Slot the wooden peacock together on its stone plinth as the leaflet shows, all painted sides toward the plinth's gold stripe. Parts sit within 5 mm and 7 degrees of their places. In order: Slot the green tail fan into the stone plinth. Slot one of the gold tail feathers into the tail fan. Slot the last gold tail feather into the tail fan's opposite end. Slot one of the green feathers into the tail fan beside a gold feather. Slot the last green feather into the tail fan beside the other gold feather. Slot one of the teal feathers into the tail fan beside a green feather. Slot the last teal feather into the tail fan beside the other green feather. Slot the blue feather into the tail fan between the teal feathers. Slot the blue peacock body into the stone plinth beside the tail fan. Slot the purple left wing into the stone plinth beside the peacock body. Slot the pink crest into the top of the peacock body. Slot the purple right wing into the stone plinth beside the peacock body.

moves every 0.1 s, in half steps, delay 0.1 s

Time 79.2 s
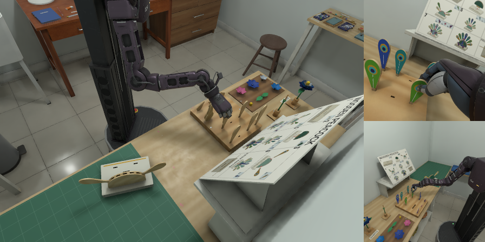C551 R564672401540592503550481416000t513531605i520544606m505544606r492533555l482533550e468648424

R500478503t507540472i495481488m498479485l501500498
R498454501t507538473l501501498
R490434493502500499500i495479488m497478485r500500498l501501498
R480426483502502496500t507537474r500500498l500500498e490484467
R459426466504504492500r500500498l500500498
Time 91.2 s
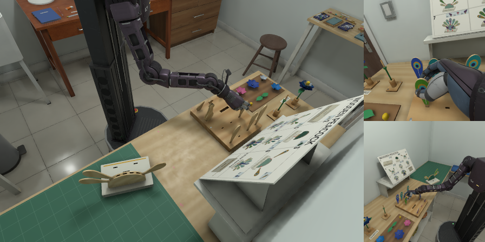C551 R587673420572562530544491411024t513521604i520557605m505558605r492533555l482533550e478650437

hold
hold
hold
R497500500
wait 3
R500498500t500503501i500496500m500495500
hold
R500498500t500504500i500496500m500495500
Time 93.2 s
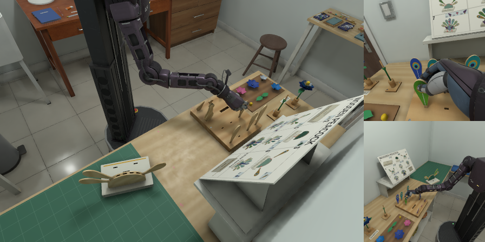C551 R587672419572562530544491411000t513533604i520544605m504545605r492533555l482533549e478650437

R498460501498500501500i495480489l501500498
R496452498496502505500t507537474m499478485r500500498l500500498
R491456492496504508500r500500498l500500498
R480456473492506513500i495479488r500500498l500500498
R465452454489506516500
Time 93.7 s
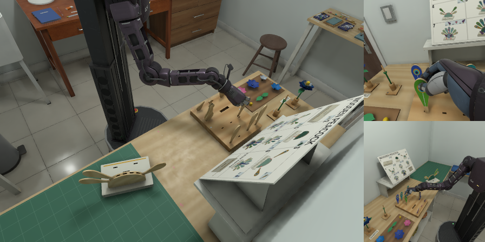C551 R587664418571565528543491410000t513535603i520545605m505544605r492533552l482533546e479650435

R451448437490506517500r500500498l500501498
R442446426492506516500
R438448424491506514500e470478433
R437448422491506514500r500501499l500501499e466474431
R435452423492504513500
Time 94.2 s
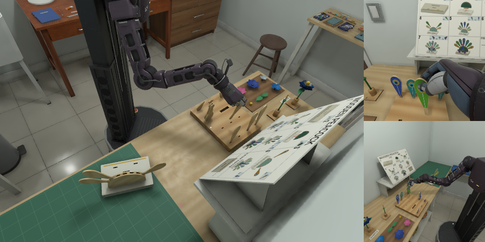C551 R573651400562577517540489409000t513535603i519545605m505544605r492533549l482534544e472645419

R434454422492504513500
R433456423492504513500
R431458424492506513500t505537474r500501499
R430462423491506512500
R427466422490506513500e443454440
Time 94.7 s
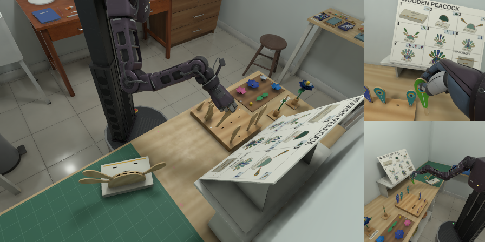C551 R558642382554583511538488408000t513535603i519545605m505544605r492534548l482535543e465639408

R424470425491508514500e426430428
R422474426491508514500e417412425
R418478427491510514500e414406435
R417484429491510514500e423424457
R417492435492510516500e438456484
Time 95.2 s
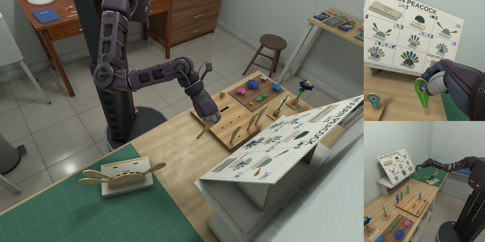C551 R538635362544590501533484407000t513535603i519545605m505544605r492535547l482535543e446622392

R414504439490512517500e448488504
R411520444488514517500e449506516
R410532450488514517500
R410546457489514516500
R415558466491512514500t504536475r499501499
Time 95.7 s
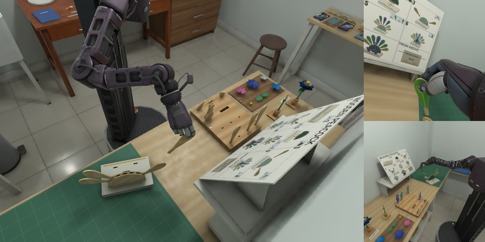C551 R514638345530595488525480405000t513535603i519545605m505544605r492535547l482535543e430619394

R425564476493510510500
R436564485493508508500
R450556490
R465544494
R480524497e487500510
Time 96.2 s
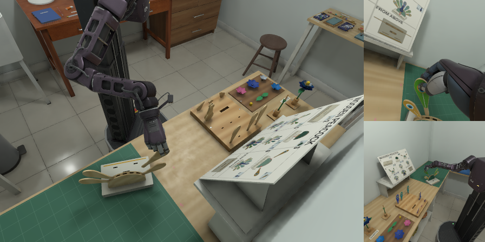C551 R498652339523595481521476405000t513534603i519545605m505544605r491536547l482535543e422624401

R493510500
hold
hold
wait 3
R504498502
R505498504
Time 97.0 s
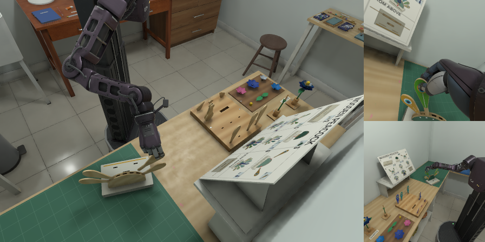C551 R495656339523595481521476405000t513534603i519545605m505544605r491536547l482535543e420624402

R504498502
hold
hold
hold
R500500503500496500500
R498504501502486499500
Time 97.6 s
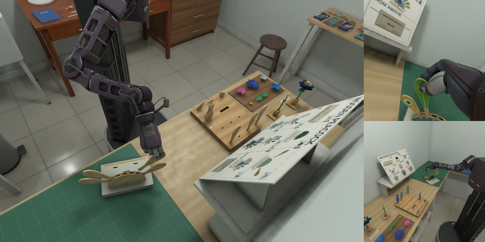C551 R495655339523595481521476405000t513534603i519545605m505544605r491536547l482535543e421624402

R496506501503484498500
R493508500
R493508500
R497508500
R499506498t503536476i495479488
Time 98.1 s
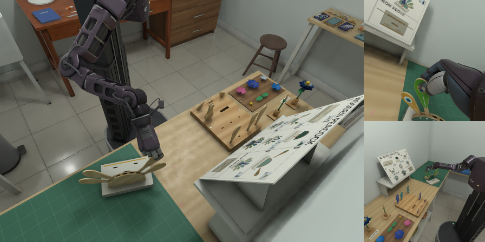C551 R494657338525595485528478407000t513534603i519545605m505544605r491536547l482535543e418623403

R497504500
R496504501
hold
R497504502
R496506501
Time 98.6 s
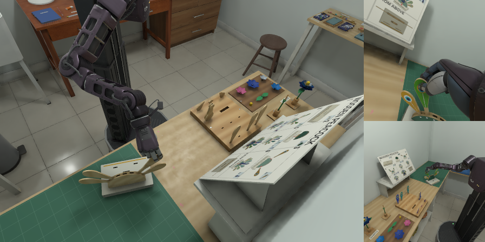C551 R493658338525595484528477407000t513534603i520545605m505544605r491536547l482535543e418623403

R494508499
R494508499
R494510499
R493510500
R493510500
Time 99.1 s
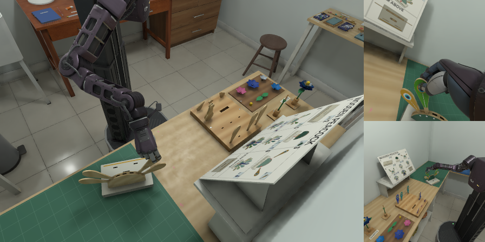C551 R492660338525595484528477407000t513534603i520545605m505544605r491536547l482535543e417624404

R492510499
R492510499
R492510499
R494508499
R497506500
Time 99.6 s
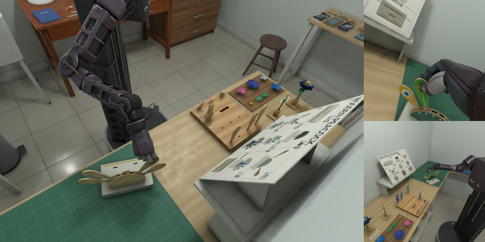C551 R490662337525595485528477407000t513534603i520545605m505544605r491536547l482535543e416624405

hold
hold
R501500502t501524488i496487494m499486492
R502498503t500504499i499498499m500497499
Rt500498500i501502500m500502500
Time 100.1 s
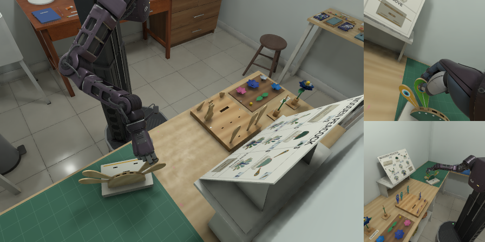C551 R490663337525595484528478407000t513533604i517545605m505544605r491536547l482535543e416624405

R504496502t500497500i502503500m500504500
R509480506t499493500i502507500m500509500r500499501l500500501
R517462510500498500500t499488500i501513500m500513500r501498503l500499503
R528460517502496499500t500490500i500509500m500509500r500499505
R540470523504494495500t500495500l501498504
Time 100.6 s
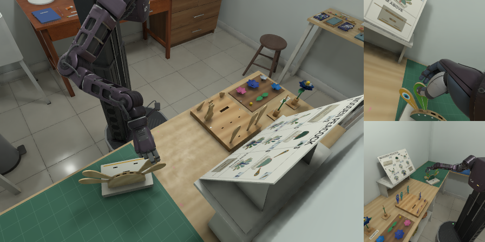C551 R492658338525596485528478407019t513524604i521556605m505556605r492534549l481534545e416623404

R561480534505492494500r500500502l501499503e524498482
R582484546505492494500r500500502l500500502e536502478
R598488554505490494500l500500501
R603490558504490492500r500500502l500500501
R606494561506490491500
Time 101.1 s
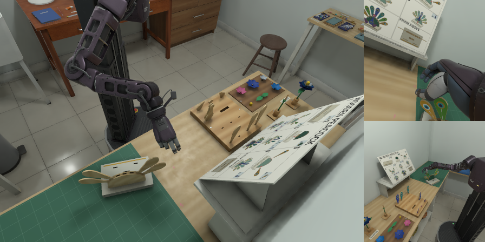C551 R510654348531595491534480408024t513521604i520558605m505558605r491534553l482533548e423624400

R606496561507492492500r500500502l501500501
R606500558505492494500
R605502557505490494500e578514491
R603506558505490494500e580516500
R604508559504490492500e583522511
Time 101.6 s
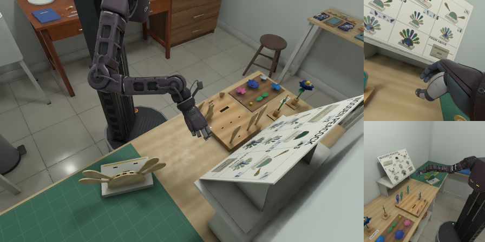C551 R536654363537593498539482410024t513521604i520558605m505558605r491534555l482533550e442628397

R604512559504490492500
R603516558506490491500
R600524553506488491500
R590530547504488492500
R566536535504490492500
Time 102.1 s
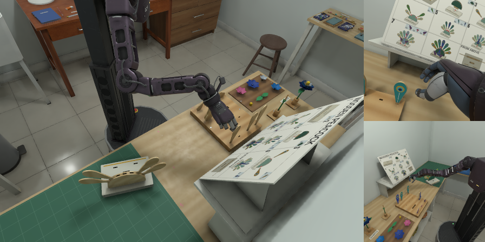C551 R564659378544590506547483413024t513521604i520558605m505558605r491534555l482533550e467635404

R542538523504494495500
R521544512502496496500
R511542504
R504528502
hold
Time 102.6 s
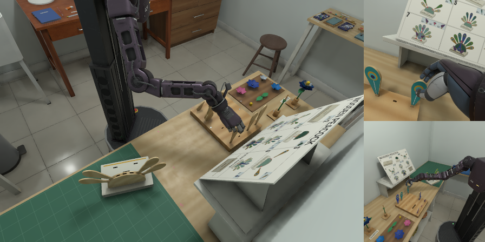C551 R571668380546589509549483415024t513521604i520558605m505558605r491534555l482533550e472638409

hold
R497500502
hold
R498500501t500504500i500496500m500495500
R500498500
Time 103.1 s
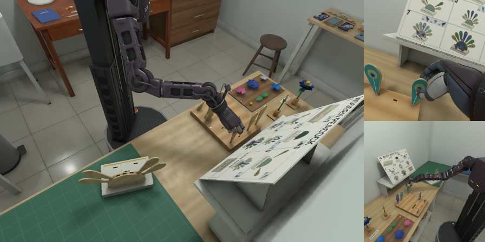C551 R571669380546588508549483415022t513522604i520557605m505557605r491534555l482533550e472638409

R499498498t500504500i500496500m500495500
Rt500503500i500496500m500495500
R498498501t500503500i500496500m500495500
Rt500503500i500496500m500495500
Rt500503500i500496500m500495500
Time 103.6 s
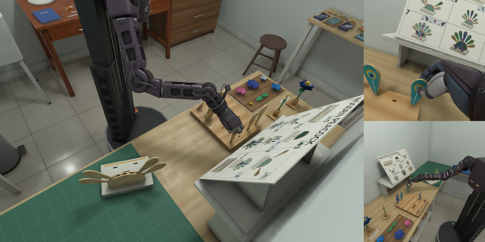C551 R571669380546588508549483415011t513527604i520551605m505549605r491534555l482533550e472638409

Rt500503500i500495500m500495500
Rt500504500i500495500m500495499
Ri500495500
Rt499500500m500499499
Rt501516493i498493496m499491495r500500499l500500499
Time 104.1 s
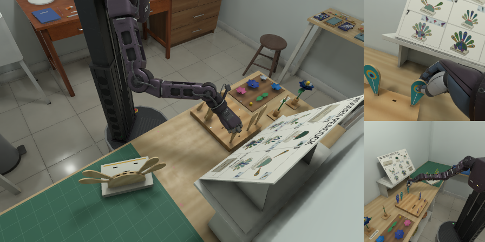C551 R571669380546588508549483415002t513530605i520545606m505544606r491534555l482533550e472638409

R500486503t504531483i496486492m498484490r500500497l500500498
R500462503t507540473i495482489m498479486
R494434499t507537474m498479485l501500498
R482414493502502499500t506537475m497478485r500500498l501500498e486474465
R461410484503504498500i494481489r500500498e466470458
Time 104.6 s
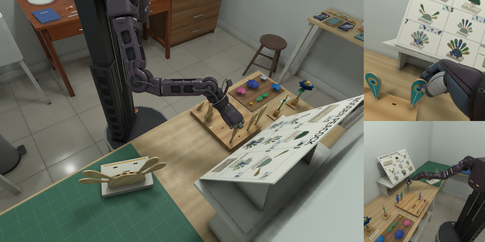C551 R570660380546588508549483414000t513533603i520543604m505544605r492534552l482533547e472636407

R434418475503506498500r500500498l500500498
R412432466504508495500
R401444461504508495500r500500498l500500498
R397456459505508494500
R396466458504508495500
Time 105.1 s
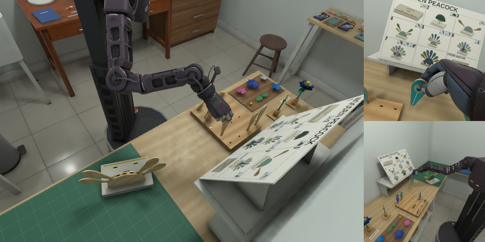C551 R549641371550586509542484411000t513533603i520543604m505543605r492534549l482533544e452629396

R392474456504508495500r500501498l500501499
R389480455504508495500
R388484454504508495500
R390488453502508493500
R388492451502508493500
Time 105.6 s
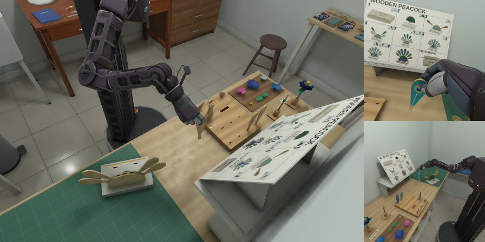C551 R525636361555583508537485408000t513533603i520543604m505543605r492535547l482534543e433627398

R388496454501510494500
R388498454502510496500
R391500454501508494500
R392502453502508493500
R391504454502508493500e446484531
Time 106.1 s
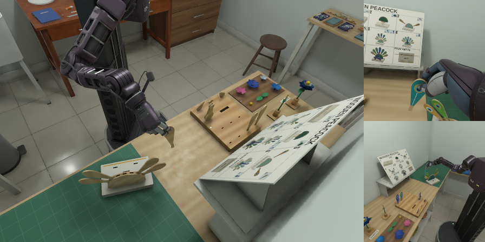C551 R497635349560580506529484406000t513533603i520543604m505543605r492535547l482534543e415627408

R391506454501508494500e452482529
R391506454500508493500
R394510455500508493500
R394512455500510493500
R396514455500510493500
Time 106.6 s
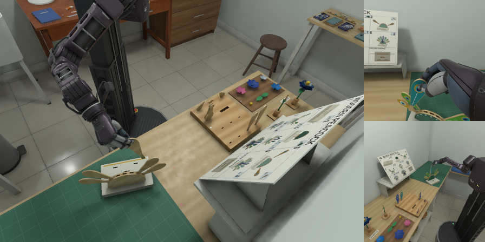C551 R470637336565576502522484404000t513533603i520543604m505543605r492535547l482534543e404623415

R400516457501510492500
R412518463501510492500
R427520469501510492500
R450522480500510493500
R478524491501508494500
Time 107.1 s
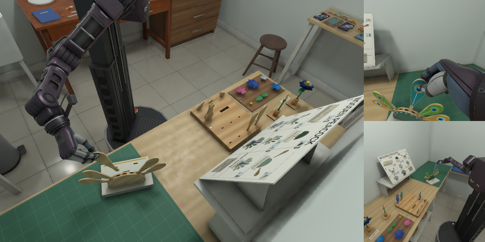C551 R447641326571570497512483402000t513533603i520543604m505543605r492535547l482534543e403623416

R497520500500504497500
R504510502
hold
hold
hold
R506502501500498500500
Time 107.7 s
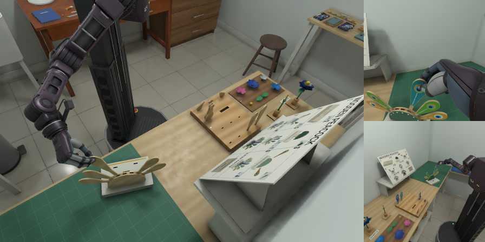C551 R445645325573569495510483402000t513533603i520543604m505543605r492535547l482534543e405625417

R507506500498496501500
R507510500498494501500
R507510500
R506508501
R506506501
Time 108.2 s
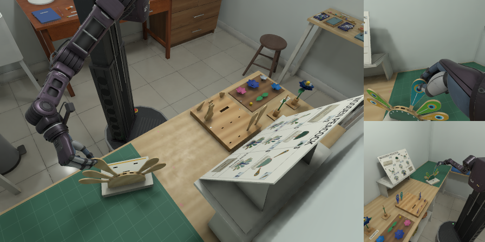C551 R447647325572569497513483402000t513533603i520543604m505543605r492535547l482534543e406626415

R504506502m497478484r500501499l500501499
R504504502
R505504504
R505506504
R505508504
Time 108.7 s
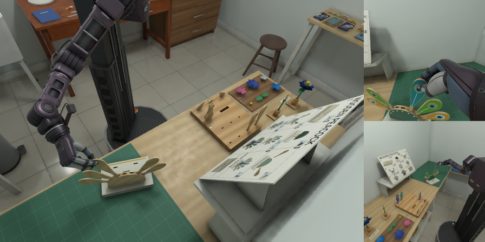C551 R447648325573569497513483402000t513533603i520544604m505543605r492535547l482535542e407626415

R507510502
R507512502
R507514502
R508514504
R508514504
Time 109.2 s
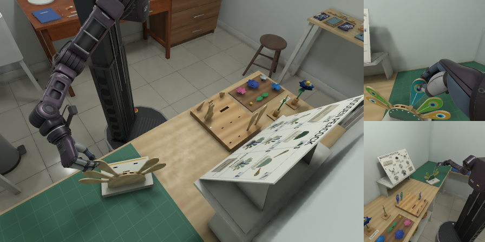C551 R447650325573569497512483402000t513533603i520544605m505543605r492535547l482535542e408627415

R511514504
R510514503
R510514503
R508514504
R508514504
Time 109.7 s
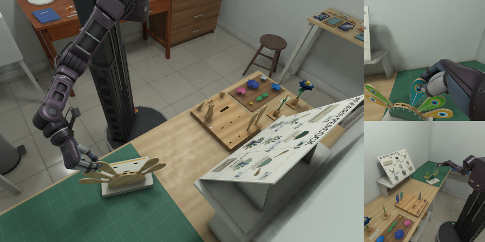C551 R449652325573569497512483402000t513533603i520544605m505543605r492535547l482535542e409629416

hold
hold
R503500500
hold
R504500502
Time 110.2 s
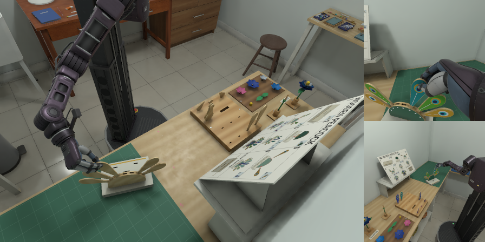C551 R449653325572569497513483402000t513533603i520544605m505543605r492535547l482535542e409629416

hold
hold
hold
R502498503t503524488i497488494m498486491
Rt500504499i499498500m500497499
R501498502t500498500i500502500m500502500
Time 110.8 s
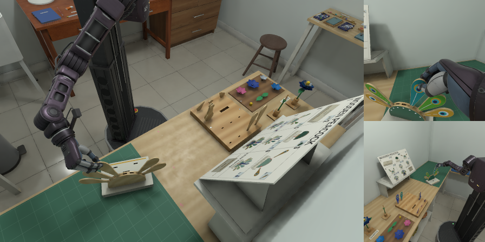C551 R449653325572569497513483402000t514532603i520544605m506543605r492535547l482535542e409629416

R501494502t500497500i500504500m500504500
R493482500t500493499i501508499m500510499r500500501l500500501
R488466501t499488500i500512500m500514499r500499503l501498502
R498462504t499492501m500510500r500498506l500499503
R520464510502498499500i499505501l500499505
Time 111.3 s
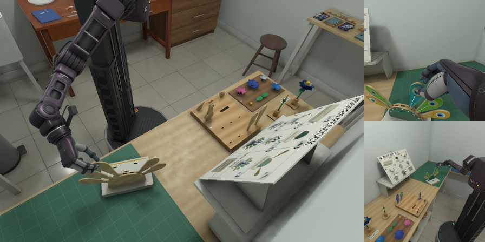C551 R447649325572569497513483402020t513523603i520555605m506555604r492535549l482534544e407628416

R552466519502496499500l500499504
R578468527502494499500r500500502l500500503
R596470535502494499500r500500502
R603472541503492498500l500500501
R607474543503492498500r500500502l501499501
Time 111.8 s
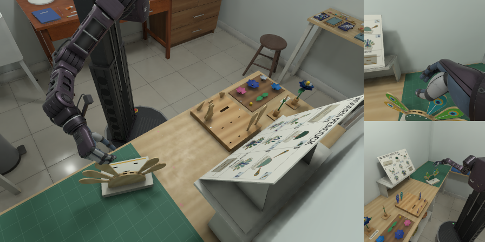C551 R463641331573568501516484403024t512521604i520557605m506558605r492533554l482534549e406626416

R607478543503492498500l501499501
R608482544502494499500
R609486546502494499500
R608490547502492499500
R606492548503492498500
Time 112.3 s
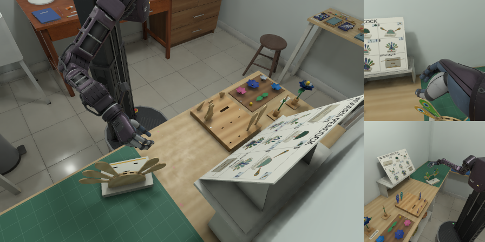C551 R492637343573567508523486404024t512521604i520557605m506558605r492533556l482533550e413629413

R607494550503492498500
R607496550503494500500
R606500551503494500500
R604502552502494499500
R604504552500492497500
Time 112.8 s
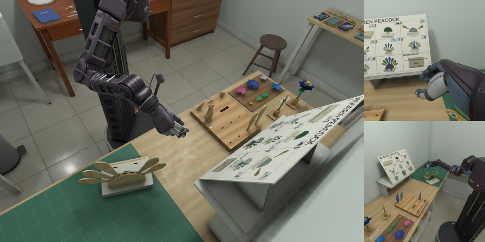C551 R515636354573567513527489404024t512521604i520557605m506558605r492533556l482533550e424633409

R602508553502492499500
R602512553502494499500
R601514555502494499500e573516498
R599516556502494499500
R600518557502492499500
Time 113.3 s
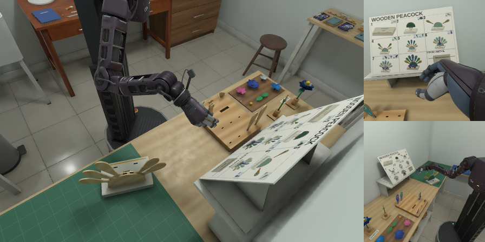C551 R541639367573566518532489406024t512521604i520557605m506558605r492533556l482533550e442639407

R598522557502494499500
R596526558502494499500
R594530559502494499500
R594532559500494497500
R592538559500494497500
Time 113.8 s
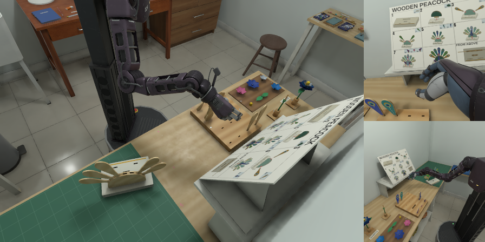C551 R565645381573565523537490408024t512521604i520557605m506558605r492533556l482533550e462643413

R589542559500494497500
R586548558502494499500
R581554555502494499500
R566560545502494499500
R551564534502494499500
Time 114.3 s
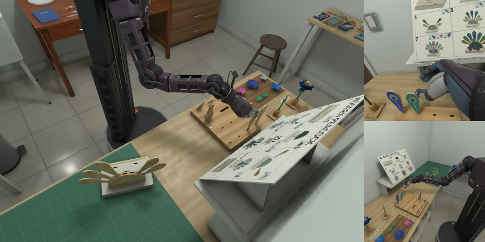C551 R588657395572563527542491410024t512521604i520557605m506558605r492533556l482533550e480644424

R534560522
R520552513
R508530507
R500512503
hold
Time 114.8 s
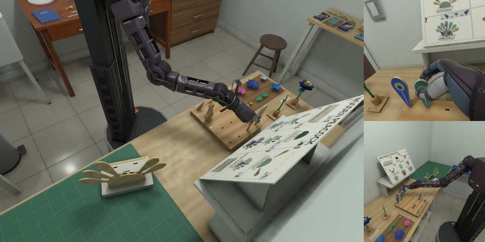C551 R594670399572563529544491411024t512521604i520557605m506558605r492533556l482533550e488643429

hold
R498498501
hold
hold
R497498502
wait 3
R496498501t500505500i500494500m499496500
R494496502
Rt500505500i500494500m500495500
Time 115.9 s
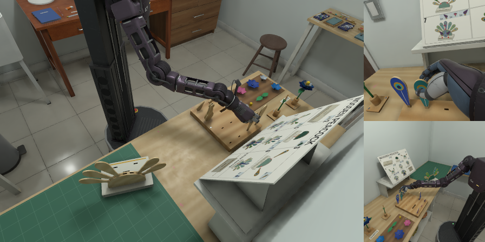C551 R594669399572563529544491411019t512523604i520554606m505556605r492533556l482533550e488643429

Rt500504500i500494500m500496500
Rt500504500i500494500m500496500
Rt500504500i500494499m500495500
Rt500504500i500494499m500495500
Rt500504500m500495500
